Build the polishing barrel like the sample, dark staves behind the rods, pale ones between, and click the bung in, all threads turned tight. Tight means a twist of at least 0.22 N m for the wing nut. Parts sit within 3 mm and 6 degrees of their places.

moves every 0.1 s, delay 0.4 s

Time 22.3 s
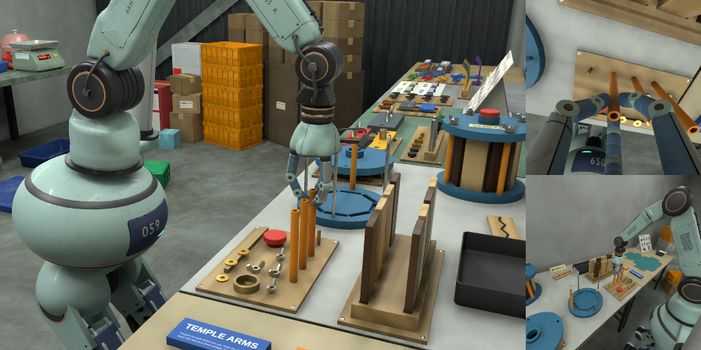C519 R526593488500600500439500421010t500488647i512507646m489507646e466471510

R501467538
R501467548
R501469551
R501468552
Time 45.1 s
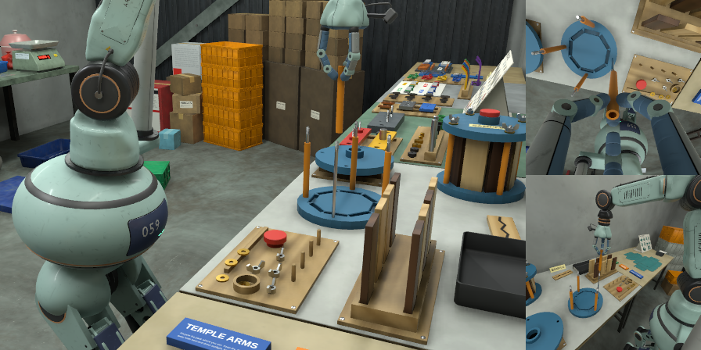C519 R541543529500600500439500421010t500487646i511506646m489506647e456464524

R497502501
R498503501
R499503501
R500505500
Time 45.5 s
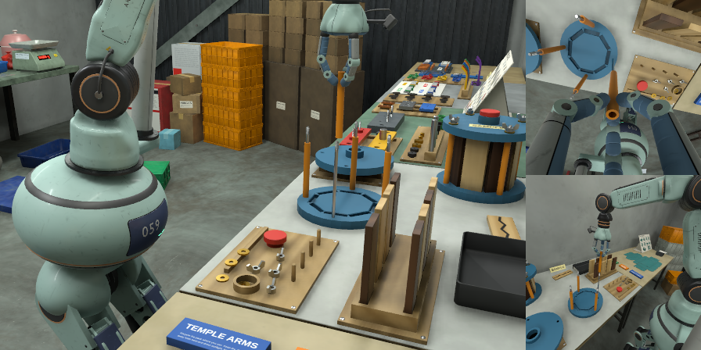C519 R541545529500600500439500421010t500487646i512506646m489506647e457464524

R500507500
R500509500
R500508500
R500505500i493496496m507493495
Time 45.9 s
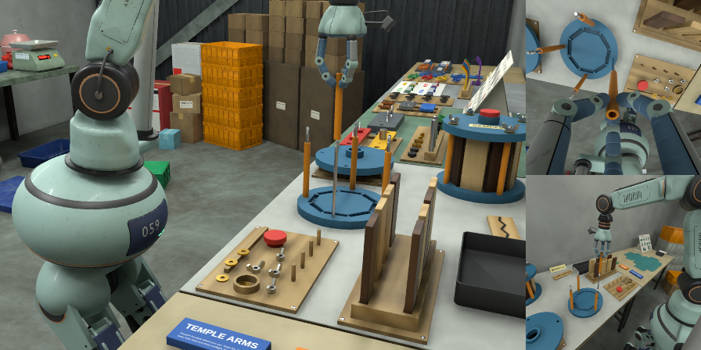C519 R541546530500600500439500421010t500487646i512506646m489506647e456464524

hold
hold
hold
R501505499501500500500
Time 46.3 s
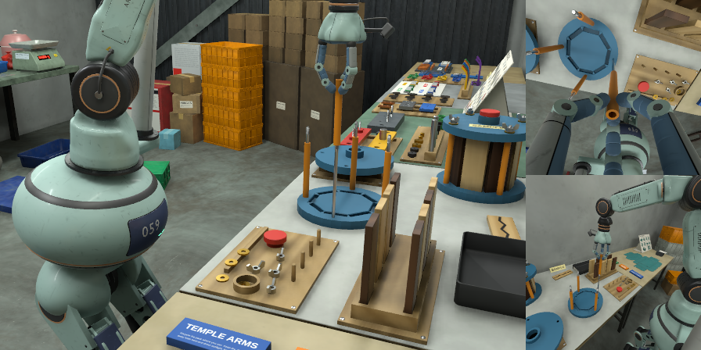C519 R541549530500600500439500421010t500487646i512506646m489506647e457464524

R501513499
R501526498502500501500
R502537498
R501546499
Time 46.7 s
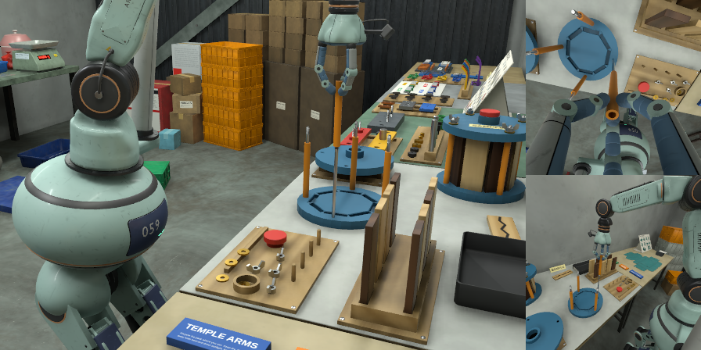C519 R541550530500600500439500421010t500486647i511506646m489505647e457464524

R500549500
R499550500t500509495i492495495m510493494
R500549500t500510495i491494495m511492494
R500539500t500511495i490493494m512492493
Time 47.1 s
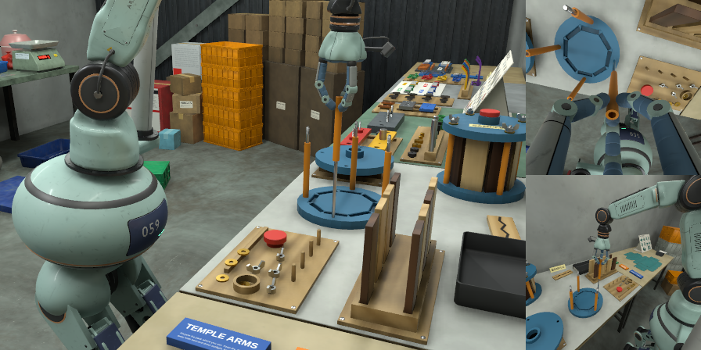C519 R541561529499600502439501421010t500486647i511506646m489505647e461466524

R499529500
R499519500
R500512500
R500506500t500507497i494496497m508494496
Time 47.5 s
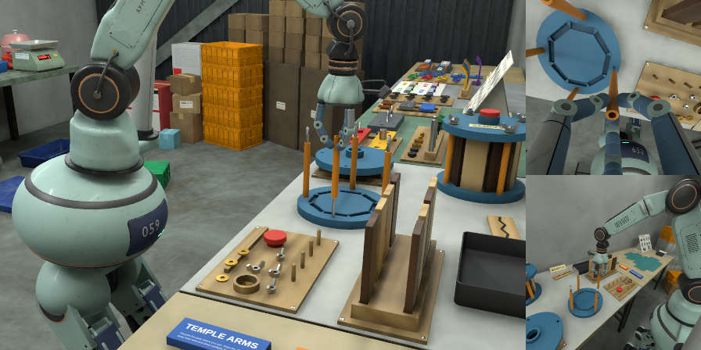C519 R541584529499600502439501421010t500487646i511506646m489505647e472472524

hold
Rt500508496m508494495
hold
Rt500506497i495497497m506495496
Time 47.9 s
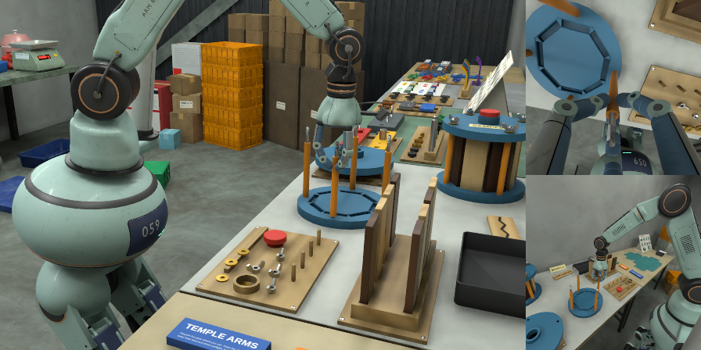C519 R541591529499600502439501421009t500487646i511506646m489506647e475474524

Rt500502499i498499499m502498499
Rt500499500i501500500m499500500
Rt500497500i503501500m497502500
Rt500495500i504502500m496502500
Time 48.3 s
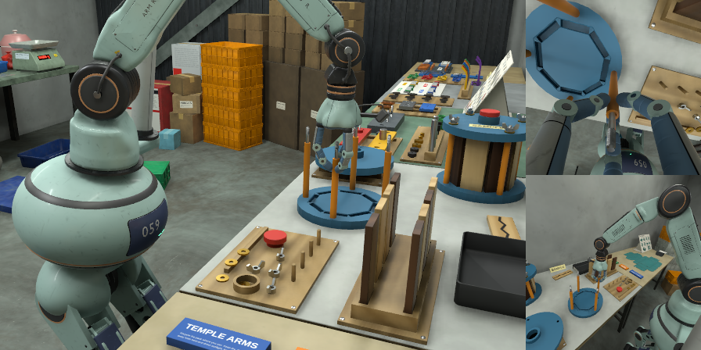C519 R541592529499600502439501421010t500487646i511506646m489506647e475474524

Rt500492500i507504500m492505500
Rt500495500i505503500m494504500
Rm497502500
hold
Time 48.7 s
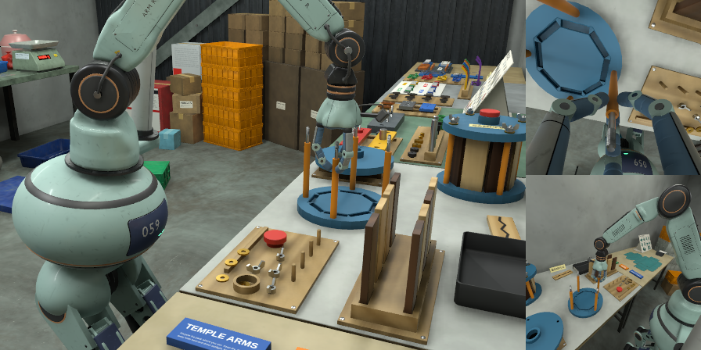C519 R541592529499600502439501421016t500483647i514507646m486507647e475474524

hold
hold
hold
R501494500
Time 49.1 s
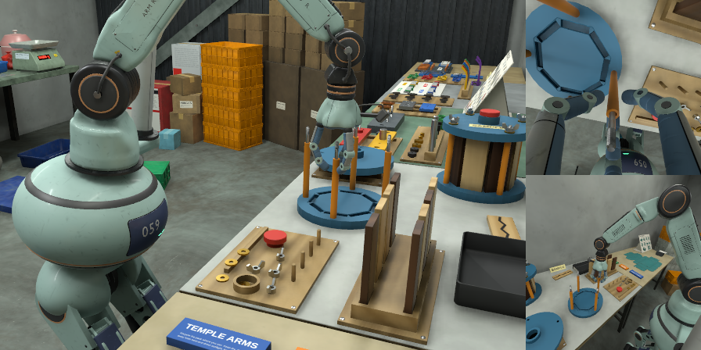C519 R541592529499600502439501421027t500478647i519510646m481511647e475474524

R501485500
R500472500
R500463498500498500500t500497500i502502500m498502500
R503465494500492500500
